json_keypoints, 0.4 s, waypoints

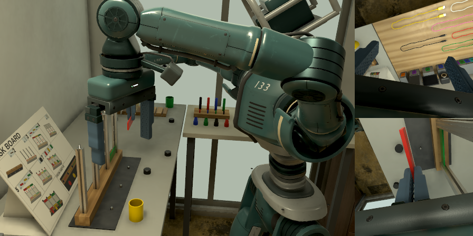R 431 -376 246, 0 -1 -100, 96 -27 0, 4. L 496 354 489, 0 0 -100, 70 71 0, 110. Base. Camera 524 921 763, -19 -91 -37, -98 19 3
{"right": {"points": [431.1, -375.7, 366.0, 419.6, -373.3, 246.0, 442.5, -379.7, 246.0]}, "left": {"points": [495.9, 354.7, 609.5, 542.0, 400.5, 489.5, 450.4, 308.3, 489.5]}, "base": [0.0, 0.0, 0.000]}

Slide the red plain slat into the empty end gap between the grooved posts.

{"right": {"points": [504.9, -261.1, 409.5, 495.1, -258.9, 289.5, 514.5, -264.5, 289.6]}, "left": {"points": [496.0, 354.9, 609.4, 542.0, 400.6, 489.4, 450.4, 308.4, 489.5]}, "base": [0.0, -0.2, 0.000]}
